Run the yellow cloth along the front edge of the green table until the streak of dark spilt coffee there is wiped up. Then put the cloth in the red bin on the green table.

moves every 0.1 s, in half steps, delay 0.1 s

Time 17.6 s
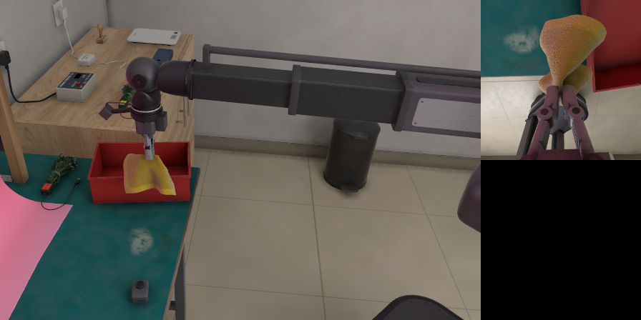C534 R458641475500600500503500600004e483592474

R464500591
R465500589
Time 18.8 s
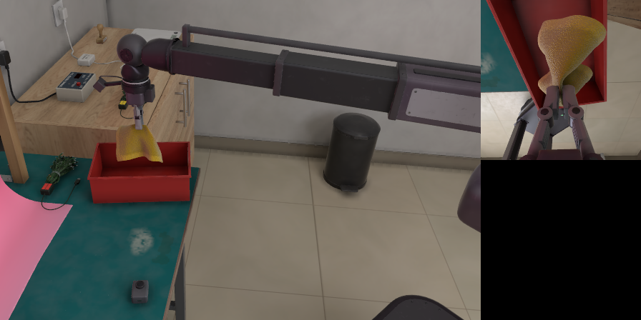C534 R447641503500600500503500600004e472592499

hold
hold
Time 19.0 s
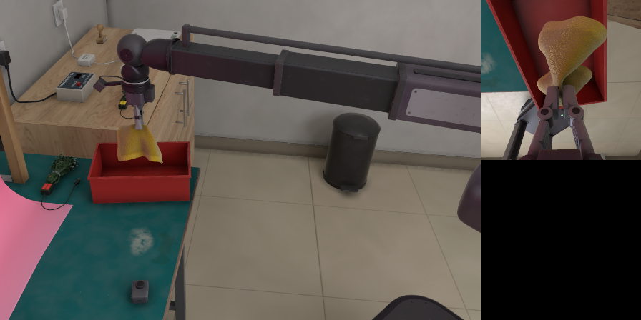C534 R447641503500600500503500600004e472592499

hold
hold
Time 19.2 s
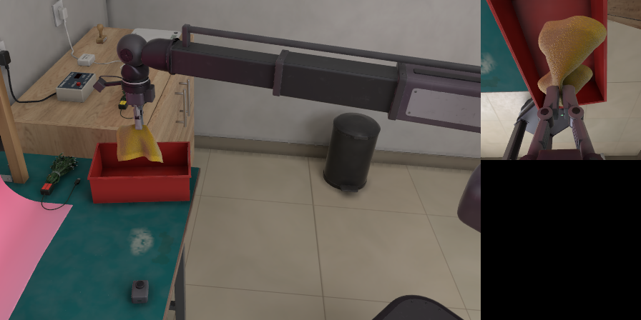C534 R447641503500600500503500600004e472592499

hold
hold
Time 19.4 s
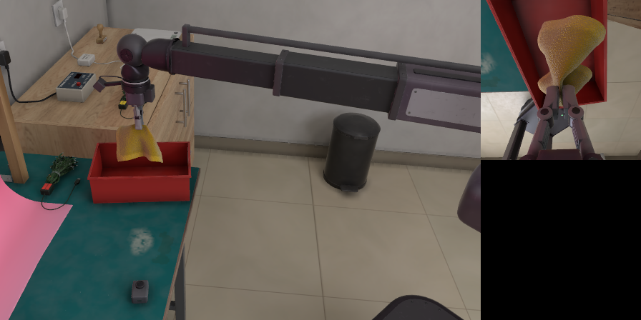C534 R447641503500600500503500600004e472592499

hold
hold
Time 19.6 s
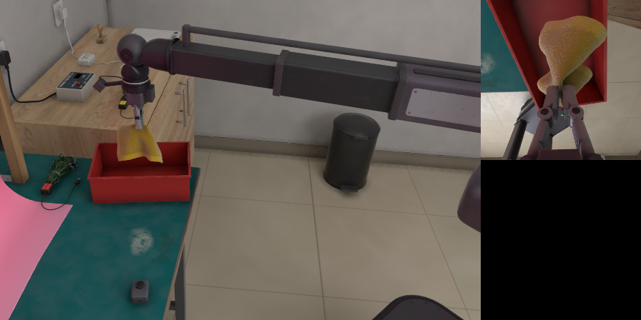C534 R447641503500600500503500600004e472592499

hold
hold
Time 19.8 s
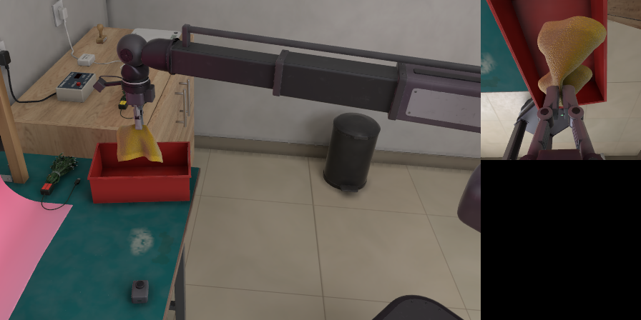C534 R447641503500600500503500600004e472592499

R500506500e500506500
R500518500e500518500
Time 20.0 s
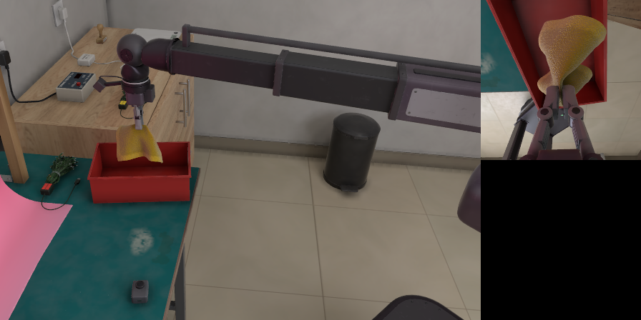C534 R447641503500600500503500600004e472592499

R500532500e500532500
R500544500e500540500
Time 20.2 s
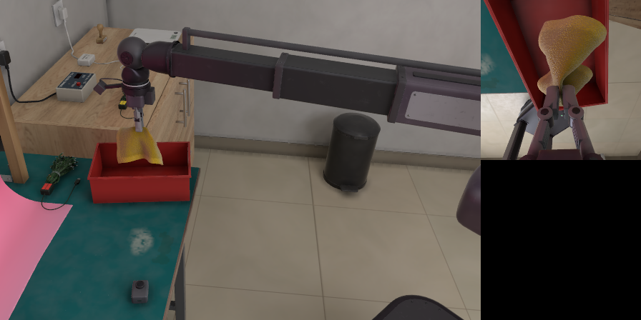C534 R447644503500600500503500600004e472596499

R500556500e500544500
R500558500e500544500
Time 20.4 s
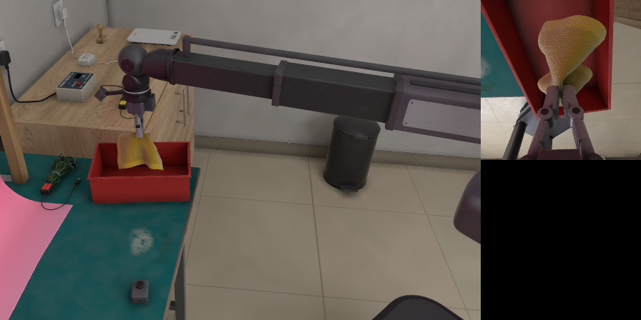C534 R447649503500600500503500600004e472601499

R500558500e500544500
R500556500e500544500
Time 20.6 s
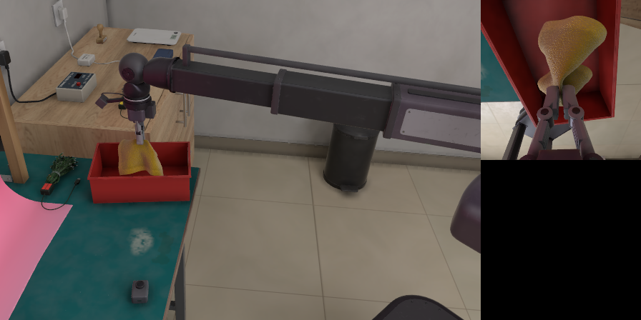C534 R447654503500600500503500600004e472606499

R500556500e500544500
R500558500e500544500
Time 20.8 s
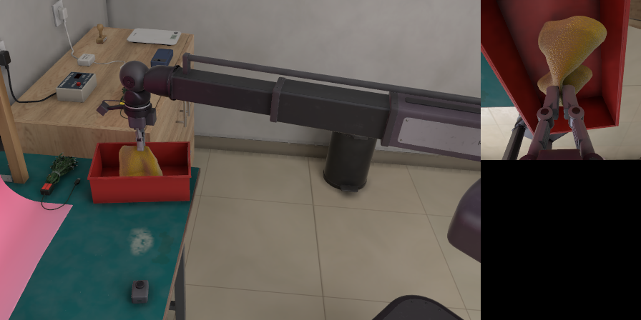C534 R447659503500600500503500600004e472611499

R500558500e500544500
R499556502e500544500
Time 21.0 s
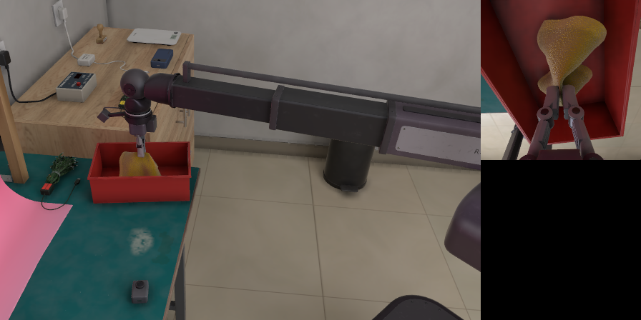C534 R447664503500600500503500600004e472616499

R499554502e500544500
R500544500e502544501
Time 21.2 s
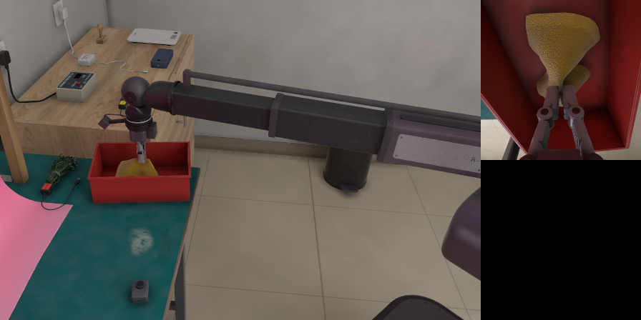C534 R447669503500600500503500600004e471621499

R500528500e502528501
hold
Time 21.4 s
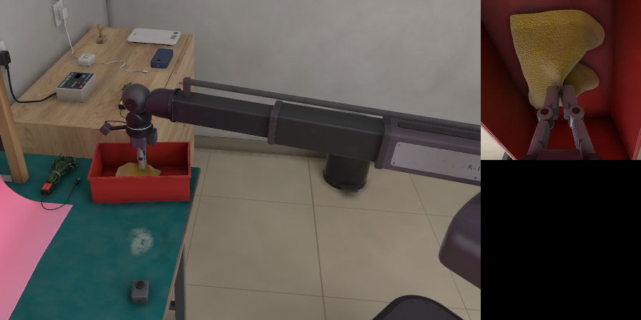C534 R447673503500600500503500600004e472624499

hold
hold
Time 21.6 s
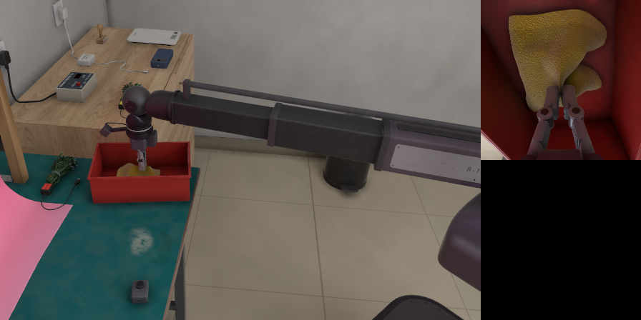C534 R447673503500600500503500600004e471624499

hold
R500500500500502500540
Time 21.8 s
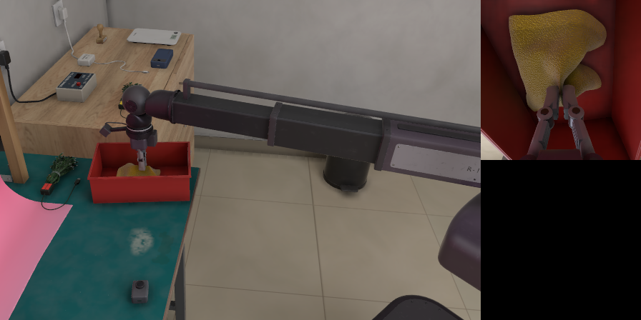C534 R447673503500600500503500600004e471624499

R500500500500502500540
R500500500500500500540
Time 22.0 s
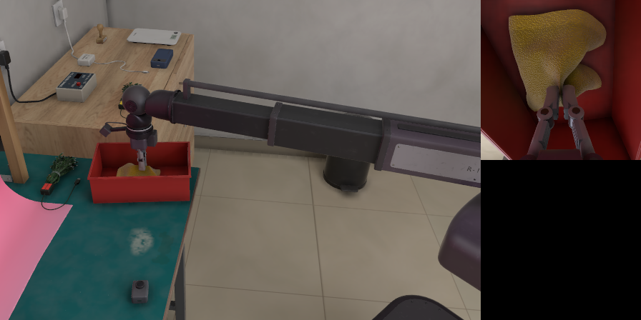C534 R447673503500600500504500600004e471624499

R500500500500500500540
R500500500500500500540
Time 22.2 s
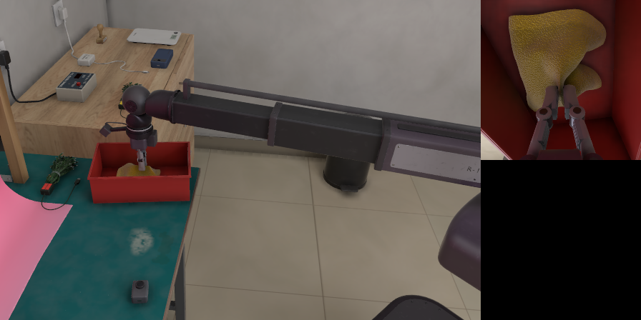C534 R447673503500600500504500600011e471624499

R500500500500500500540
R500500500500500500535
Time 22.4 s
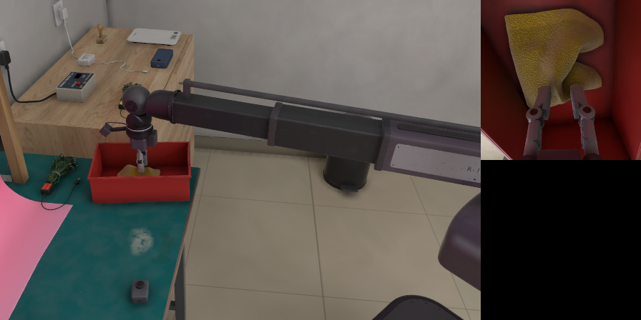C534 R447673503500600500504500600034e471624499

hold
hold
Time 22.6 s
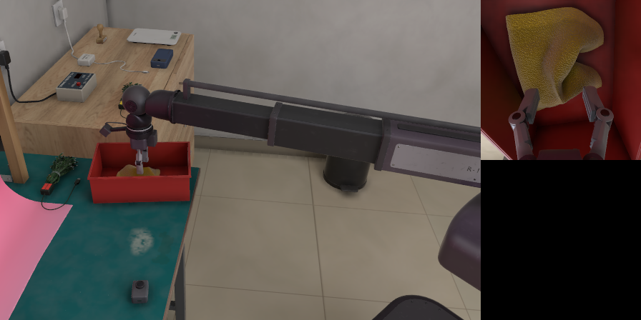C534 R447673503500600500504500600057e471624499

hold
hold
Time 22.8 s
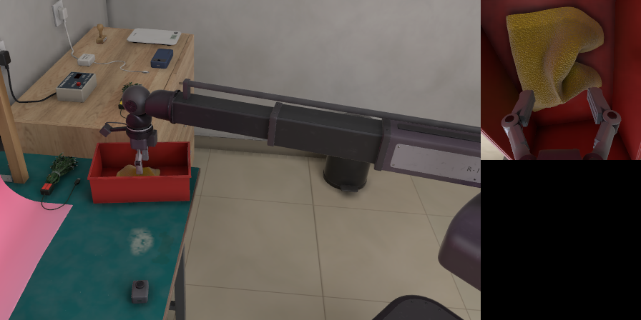C534 R447673503500600500504500600057e471624499

hold
R500496500
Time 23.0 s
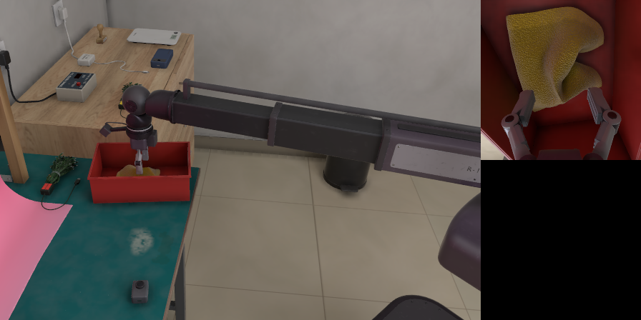C534 R447673503500600500504500600057e471624499

R500486500e503486499
R500472500e503472499
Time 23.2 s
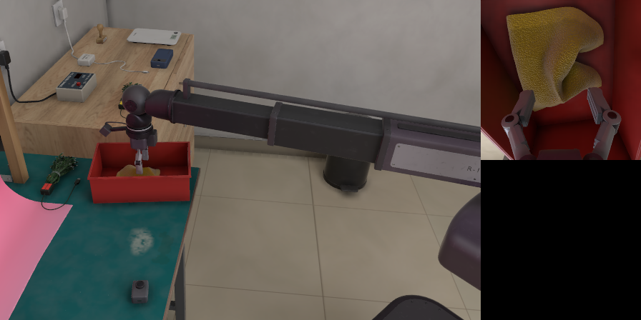C534 R447672503500600500504500600057e471623499

R500458500e503462499
R500446500e503456499
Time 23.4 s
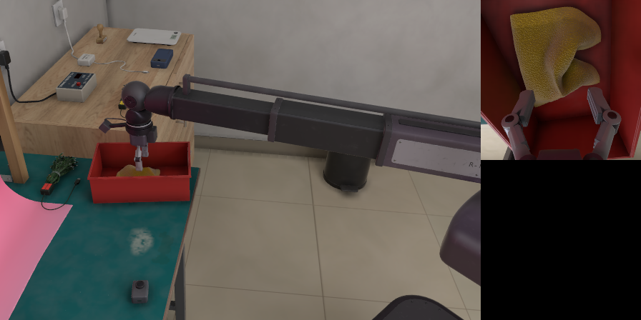C534 R447668503500600500504500600057e471619499

R500440500e502456501
R500442500e502456501
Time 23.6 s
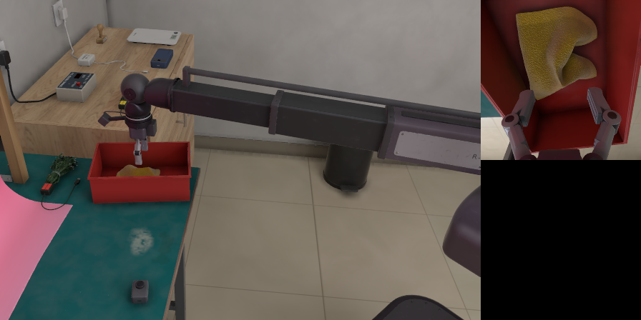C534 R447662503500600500504500600057e471614499

R500442500e502456501
R502442501e503456499
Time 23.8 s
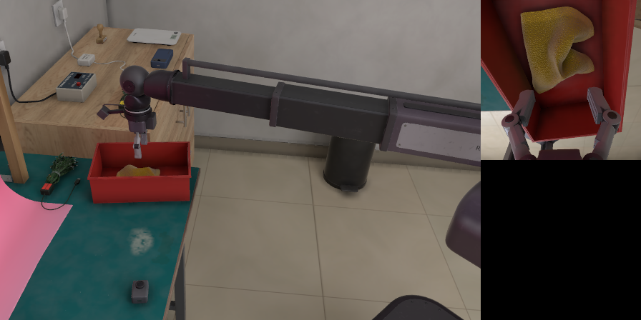C534 R447657503500600500504500600057e471609499

R502444501e503456499
R500444500e500456500
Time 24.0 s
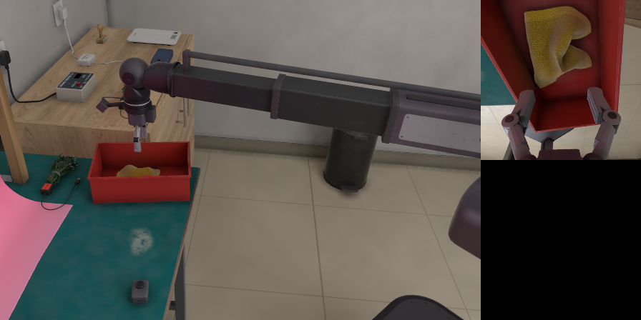C534 R447652503500600500504500600057e472604499

R500452500e500456500
R500466500e500466500
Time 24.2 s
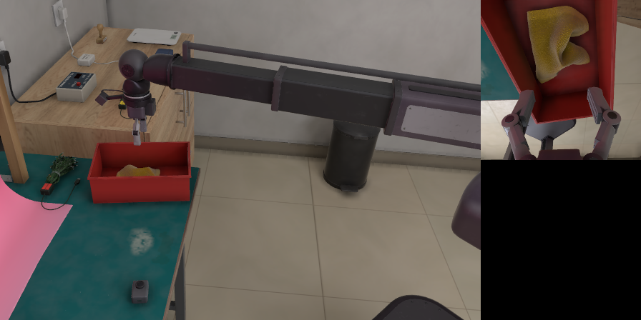C534 R447647503500600500504500600057e472599499

hold
hold
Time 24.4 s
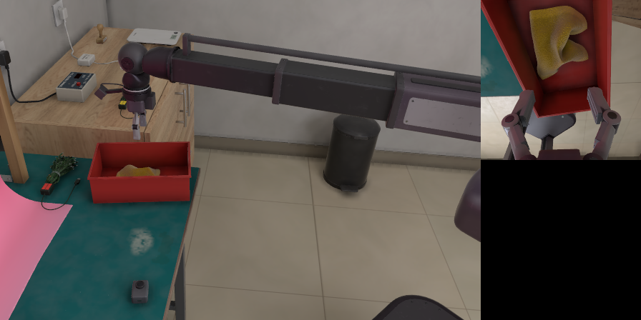C534 R447645503500600500504500600057e472597499

hold
hold
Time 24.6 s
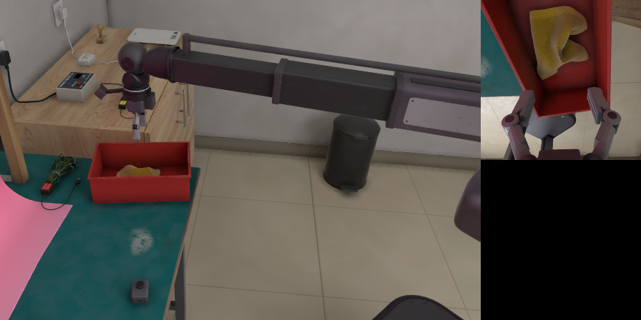C534 R447646503500600500504500600057e472597499

hold
hold
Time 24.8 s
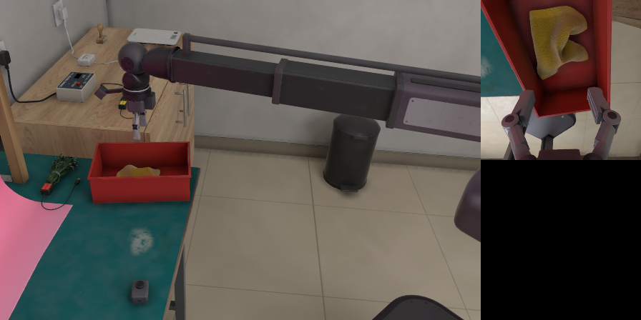C534 R447646503500600500504500600057e472597499

hold
hold
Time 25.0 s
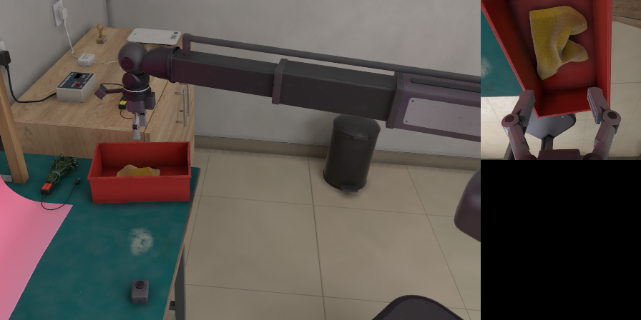C534 R447646503500600500504500600057e472597499

hold
hold
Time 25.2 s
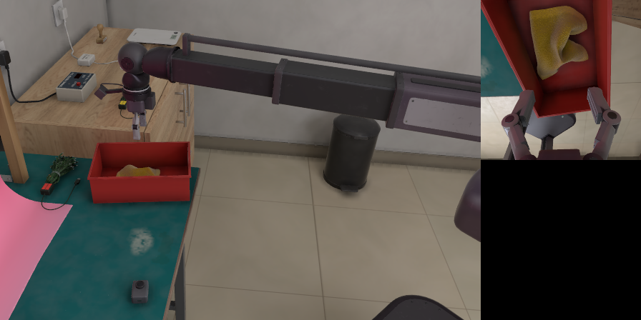C534 R447646503500600500504500600057e472597499

hold
hold
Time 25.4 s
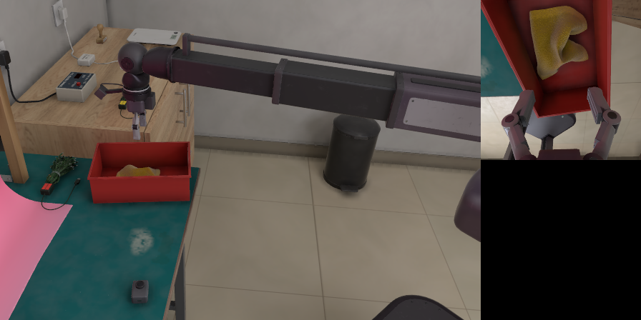C534 R447646503500600500504500600057e472597499

hold
hold
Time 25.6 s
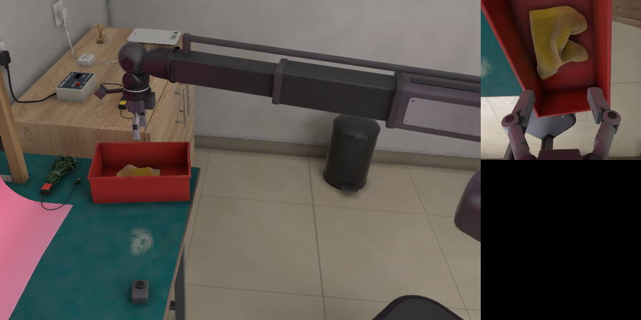C534 R447646503500600500504500600057e472597499

hold
hold
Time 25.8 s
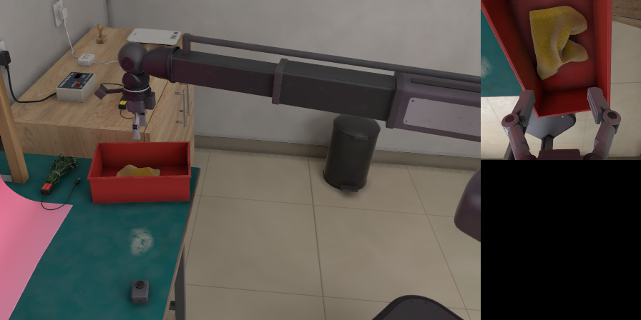C534 R447646503500600500504500600057e472597499

done
